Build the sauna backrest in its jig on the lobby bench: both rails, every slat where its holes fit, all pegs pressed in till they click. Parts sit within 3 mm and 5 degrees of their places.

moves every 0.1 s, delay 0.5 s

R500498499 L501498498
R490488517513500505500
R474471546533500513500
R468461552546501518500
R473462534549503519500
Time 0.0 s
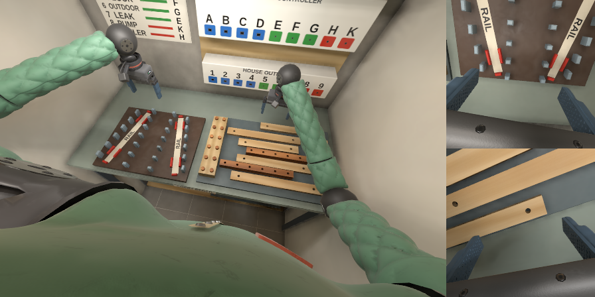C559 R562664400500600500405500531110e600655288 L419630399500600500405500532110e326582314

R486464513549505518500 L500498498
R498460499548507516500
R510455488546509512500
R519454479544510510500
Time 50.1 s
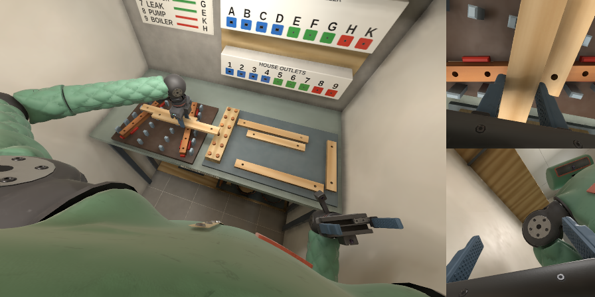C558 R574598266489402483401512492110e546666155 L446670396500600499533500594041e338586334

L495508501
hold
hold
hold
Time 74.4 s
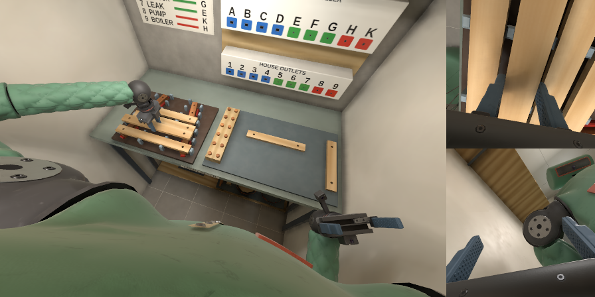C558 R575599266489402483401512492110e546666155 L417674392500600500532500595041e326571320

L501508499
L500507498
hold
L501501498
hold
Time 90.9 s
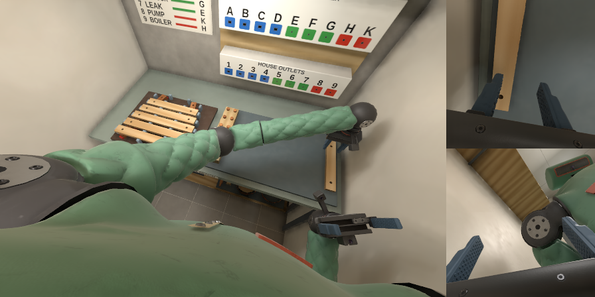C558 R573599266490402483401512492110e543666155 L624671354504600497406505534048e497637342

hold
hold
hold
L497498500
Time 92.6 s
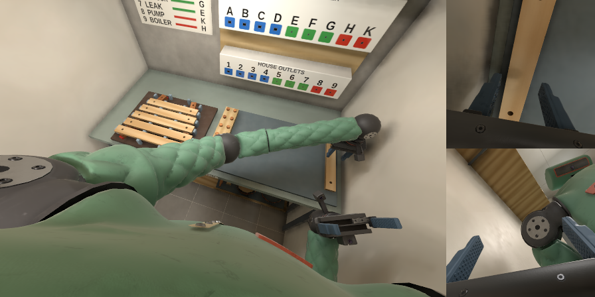C558 R573599266489402483401512492110e543666155 L625681349505600498405505532052e497642337

hold
L499498500500500500460
L499498500500500500460
L499498499500500499460
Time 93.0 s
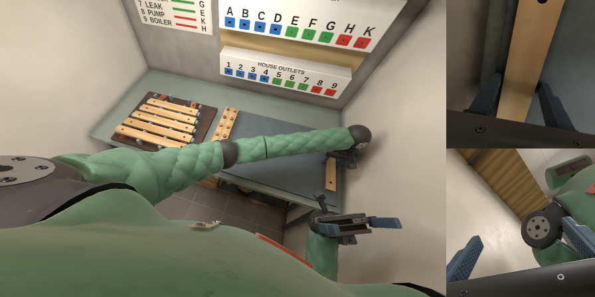C558 R573599266489402483401512492110e543666155 L625690347505600498405505532052e497644335

L499499499500500499490
L499498499500500500490
L499498500500500500490
hold
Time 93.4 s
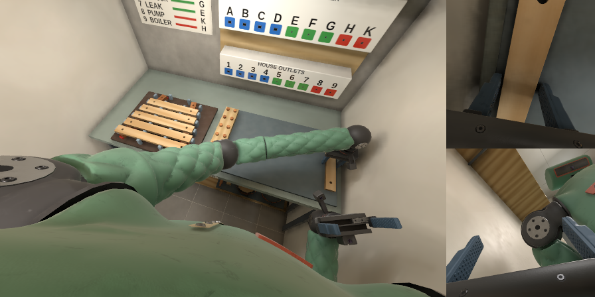C558 R573599266489402483401512492110e543666155 L625690347505600498405505532044e497644335

hold
L498497499
L498490499e503494504
L498480499e503492507
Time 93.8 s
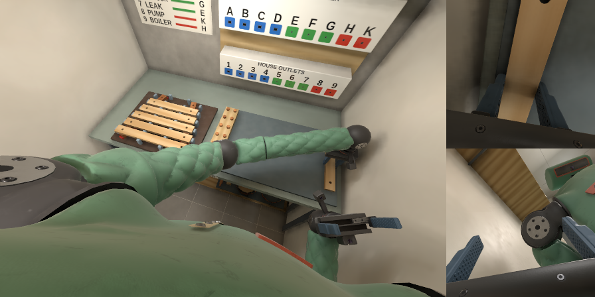C558 R573599266489402483401512492110e543666155 L625690347505600498405505532041e497644335

L495464502500501500500
L487454506500503500500
L469457515500507500500
L451472524500511500500
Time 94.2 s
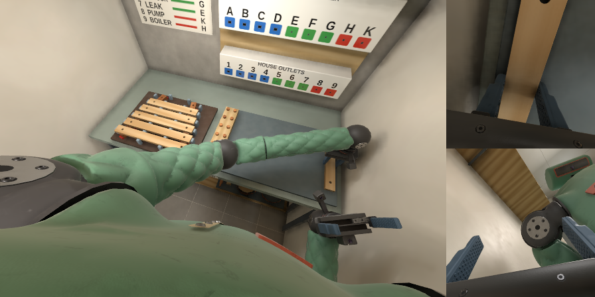C558 R573599266489402483401512492110e543666155 L625689347505600498405505532041e497644335

L440487530500513500500e449498529
L437493531500514501500
L436498530500515501500
L437499530500515501500
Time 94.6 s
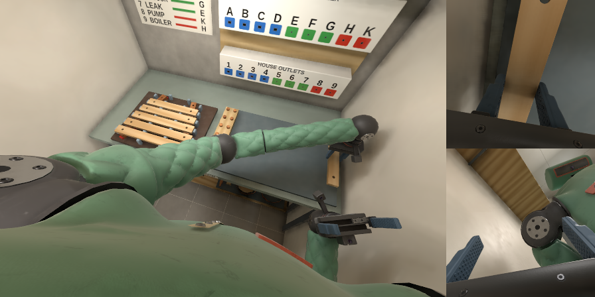C558 R572599266489402483401512492110e543666155 L619673350505600498407506536041e492641342

L437499531500515501500
L438498530500514500500e442489518
L437499530500514500500
L436499531500515500500
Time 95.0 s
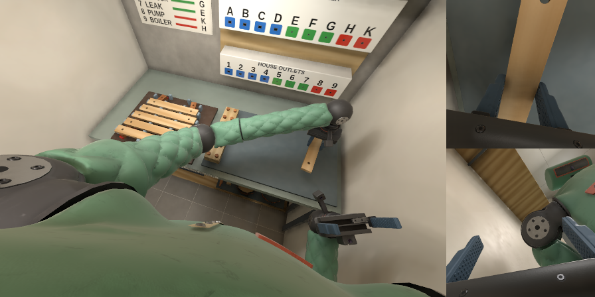C558 R573599266489402483401512492110e544666155 L595670362505600498416505554041e470640352

L437498531500515501500
L437498531500514501500
L438498530500514500500
L438498530500514500500
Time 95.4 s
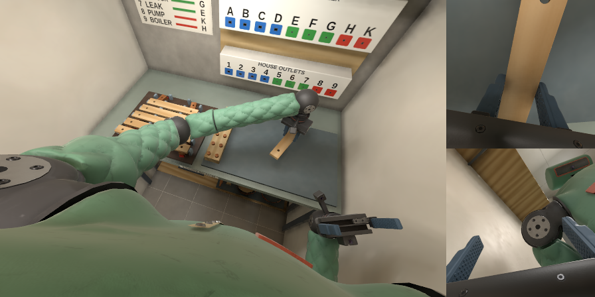C558 R573599266489402483401512492110e544666154 L570670375504600497429505570041e445637359

L437498530500515500500
L439498530500515501500e450477501
L438498531500514501500e451475500
L438498531500514500500
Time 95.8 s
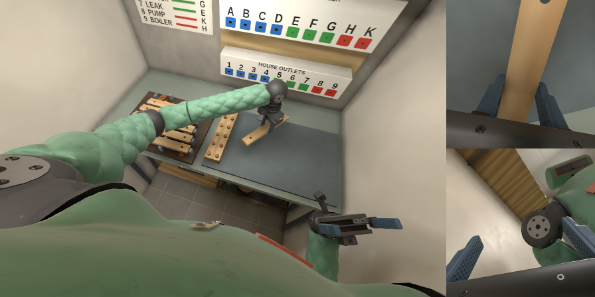C558 R573599266489402483401512492110e544666154 L545670388503600496445505583041e421631362

L439499529500514500500
L438498530500515501500
L440497529500514501500
L439497530501514500500
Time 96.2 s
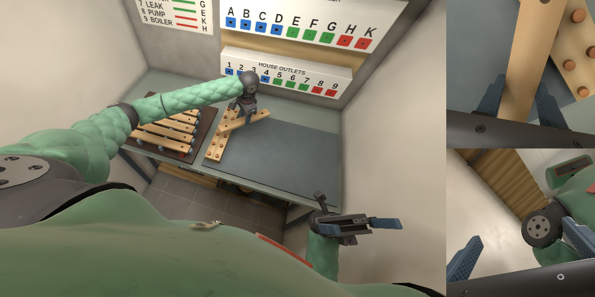C558 R573599266489402483401512492110e545666154 L519670401502600496464505593041e399622362

L439498530501514500500
L440498529500514500500
L439498530500514501500
L440497530501514501500e475479493
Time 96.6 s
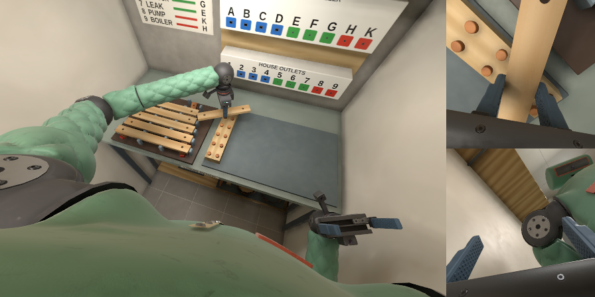C558 R574599266489402483401512492110e545666154 L494670414501600495484505599041e382613359

L440497530501515500500e477480493
L440497530501514500500e480482493
L444501526500513500500
L451504524501512500500
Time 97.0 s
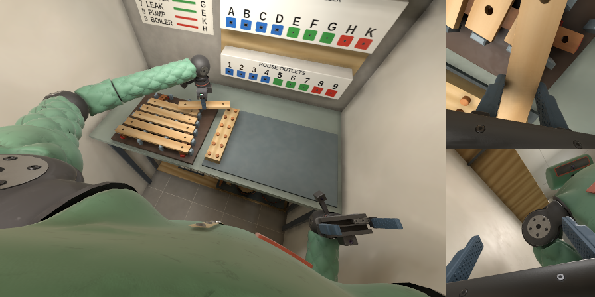C558 R574599266489402483401512492110e545666154 L469670427500600495505505600041e368604355

L467509516501508501500
L483511508501504501500
L495508501
hold
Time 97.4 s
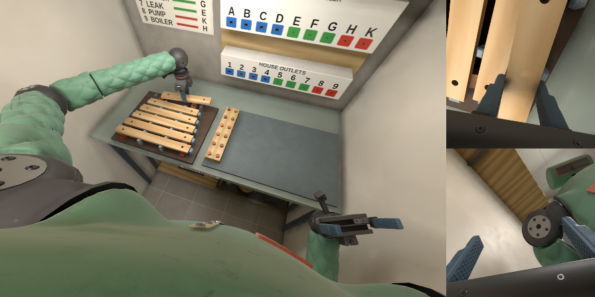C558 R574599266489402483401512492110e546666154 L444670439499600495525505597041e359596351

L501498499500500500500
hold
hold
hold
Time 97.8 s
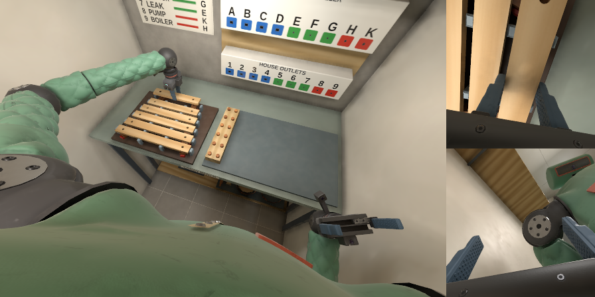C558 R574599266489402483401512492110e546666154 L435674444498600496532504595041e357596350

hold
L502497498
hold
L502497498
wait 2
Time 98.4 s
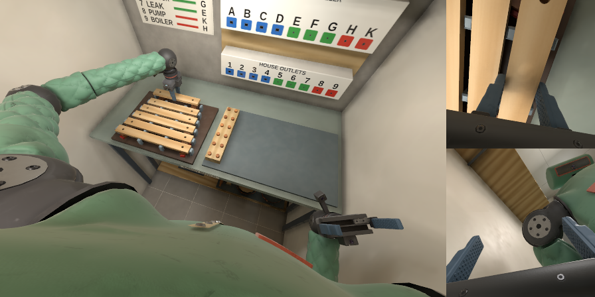C558 R574599266489402483401512492110e546666154 L435675444498600496532504595041e357596350

hold
L500503499499500500500
L500509500499500501500
L500511500
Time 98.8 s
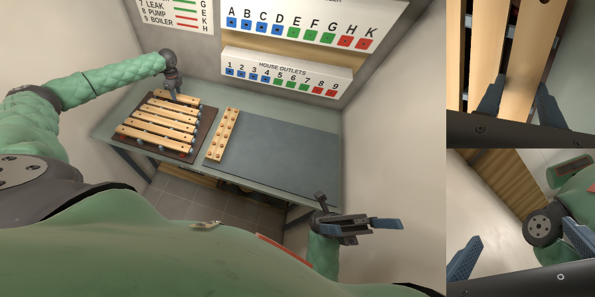C558 R574599266489402483401512492110e546666154 L435674444498600496532504595041e357596350

L501509499
L500508498
L501507498
hold
hold
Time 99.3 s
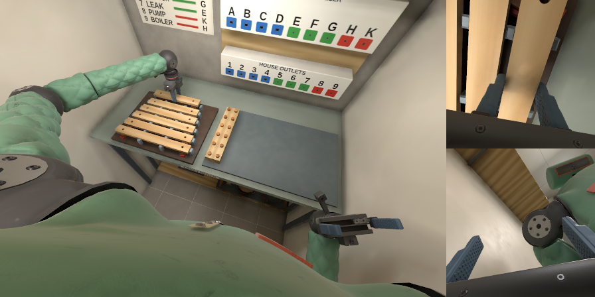C558 R574599266489402483401512492110e546666154 L435678444498600495532506594041e359598351

L500499499
hold
L500499499500500500510
L500499499500500500507
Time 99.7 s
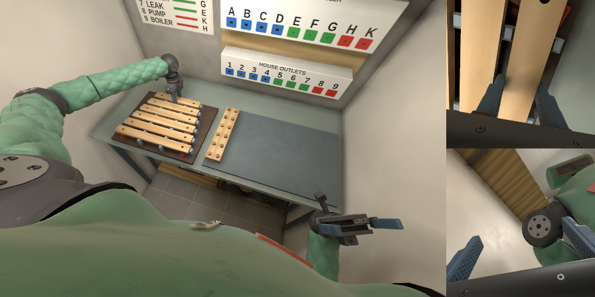C558 R574599266489402483401512492110e546666154 L435681444498600495532506594041e359599350

hold
hold
hold
hold
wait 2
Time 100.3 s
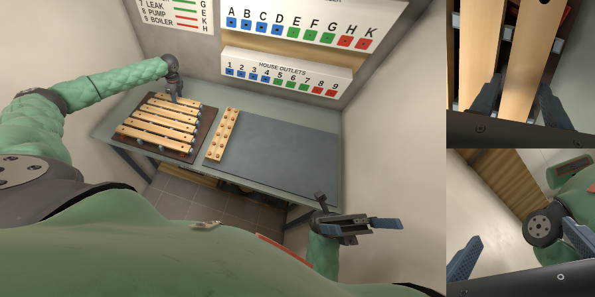C558 R574599266489402483401512492110e546666154 L435681445498600495532506594048e359599350

L501497499
L502490499501500499500
L507482498503500499500
L523477495504500499500
L543479490504500499500
L559486487e522509514
L567493485501500499500e531513519
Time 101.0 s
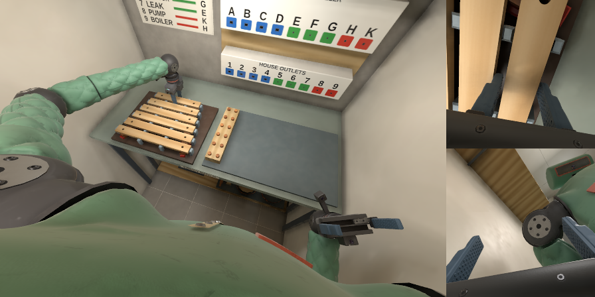C558 R574599266489402483401512492110e546666154 L435681444498600495532506594048e359599350

L570497484e536516520
L568498483e539517519
L568497484
L568497483
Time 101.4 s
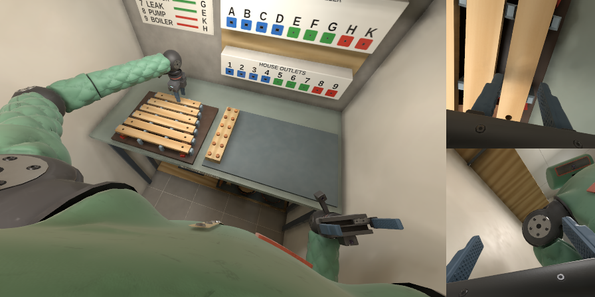C558 R574599266489402483401512492110e546666154 L447673442500600500532500595048e363599353

L567499483
L565500484
L551508488
L533516492
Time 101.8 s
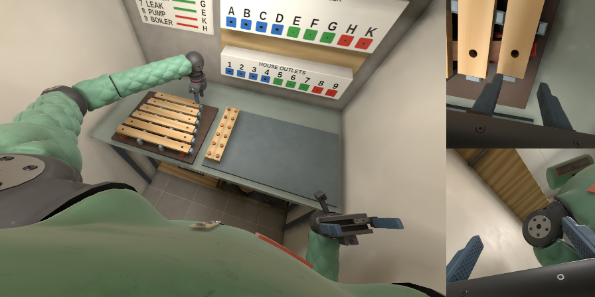C558 R574599266489402483401512492110e545666154 L474672436500600500532500595048e377605360

L515519495
L505517497
L500509498
hold
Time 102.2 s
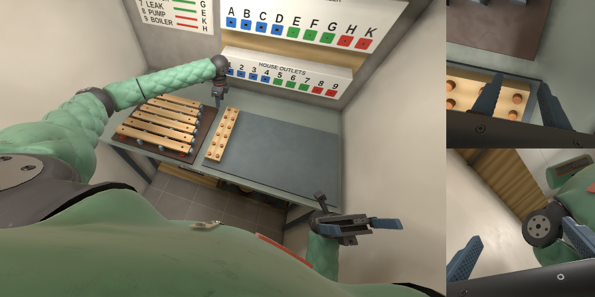C558 R574599266489402483401512492110e545666154 L501673430500600500532500595048e394612366

hold
hold
L501498499500500500460
L500498499500500500460
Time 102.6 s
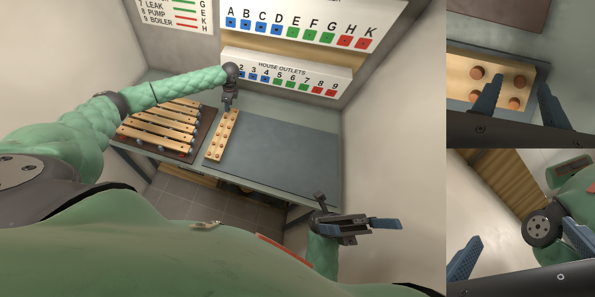C558 R573599266489402483401512492110e545666154 L507681428500600500532500595048e397616365

L500498499500500500460
L500499499500500500473
hold
hold
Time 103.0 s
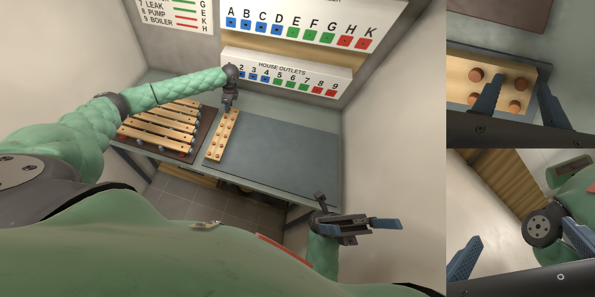C558 R574599266489402483401512492110e545666154 L507681428500600500532500595048e398616365

hold
hold
hold
hold
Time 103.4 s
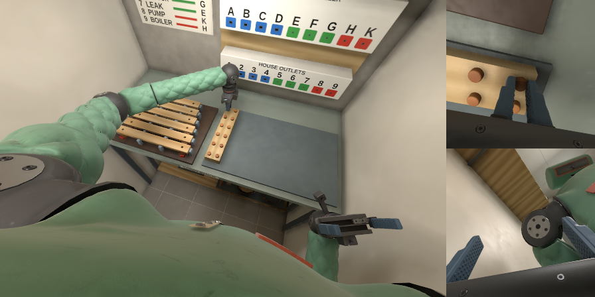C558 R573599266489402483401512492110e545666154 L507681428500600500532500595015e398616365

L501494499
L501486499
L501473499e499489507
L500461499
L488458502
L466465507
L446476512
L436489514
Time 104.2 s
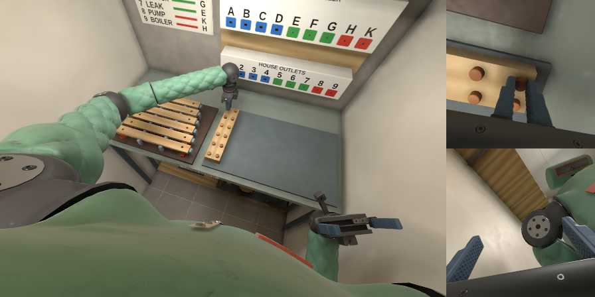C558 R573599266489402483401512492110e545666154 L507678428500600500532500595015e397613366

L434498515
L432500516
L434499516e464483484
L432499516
